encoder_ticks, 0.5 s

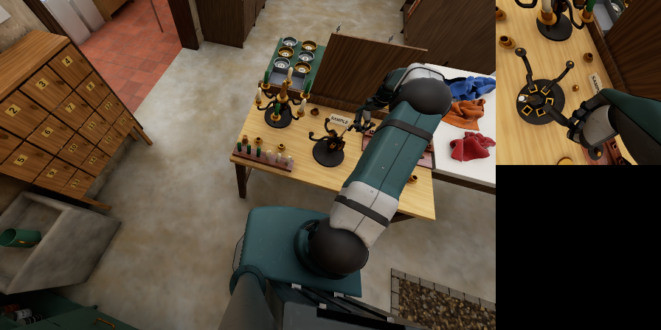R joints 22 59 66 56 -40, 600 -227 174, -58 -18 -79, 75 25 -61, 6, tips 15 35 124, 25 56 125, 6 57 125. Torso joints 736. Base. Camera 1 184 886, 43 8 -90, 17 -98 0
2296,2722,2795,2681,1594,6,15,35,124,25,56,125,6,57,125,736,0,0,2048

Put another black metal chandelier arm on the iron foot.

2238,2788,2747,2659,1270,0,17,54,117,22,46,122,6,50,122,736,0,0,2048
